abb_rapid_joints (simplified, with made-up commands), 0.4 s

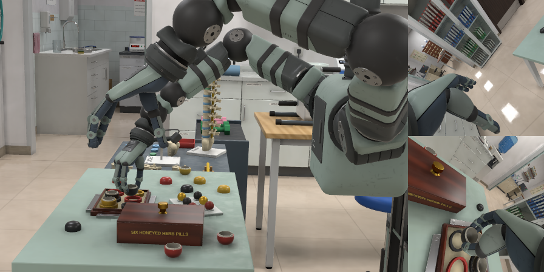R joints 125 33 21 92 2 -22 -73, 561 -203 70, -1 -1 -100, 60 80 -1, 31, tips 13 16 104, 20 60 106, 5 59 105, -9 35 47. L joints 167 61 41 102 74 -15 -54, 468 377 309, 0 0 -100, -100 0 0, 81, tips 13 10 103, 18 -89 104, 3 -89 105, -11 -90 102. Torso joints 675. Base. Camera 329 1215 482, 3 -98 -19, -100 -4 3
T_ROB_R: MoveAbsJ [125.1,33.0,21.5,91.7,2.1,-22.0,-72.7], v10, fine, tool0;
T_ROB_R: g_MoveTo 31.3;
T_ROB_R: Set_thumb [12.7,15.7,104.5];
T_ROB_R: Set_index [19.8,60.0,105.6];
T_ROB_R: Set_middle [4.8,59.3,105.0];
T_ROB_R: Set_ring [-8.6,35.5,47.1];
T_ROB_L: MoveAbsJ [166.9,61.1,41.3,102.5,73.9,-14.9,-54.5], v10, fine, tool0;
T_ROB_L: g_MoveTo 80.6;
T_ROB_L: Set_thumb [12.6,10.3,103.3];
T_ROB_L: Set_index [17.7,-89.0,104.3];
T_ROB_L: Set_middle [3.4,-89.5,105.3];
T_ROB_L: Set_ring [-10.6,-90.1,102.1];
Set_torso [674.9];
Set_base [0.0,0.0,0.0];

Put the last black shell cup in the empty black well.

T_ROB_R: MoveAbsJ [120.3,32.7,21.3,89.9,-0.2,-19.9,-74.1], v100, fine, tool0;
T_ROB_R: g_MoveTo 33.3;
T_ROB_R: Set_thumb [12.6,14.6,104.5];
T_ROB_R: Set_index [19.9,61.0,105.7];
T_ROB_R: Set_middle [4.8,60.4,105.0];
T_ROB_R: Set_ring [-8.6,34.7,47.1];
T_ROB_L: MoveAbsJ [167.0,61.2,41.3,102.5,74.0,-14.9,-54.5], v10, fine, tool0;
Set_base [-0.1,0.0,0.0];
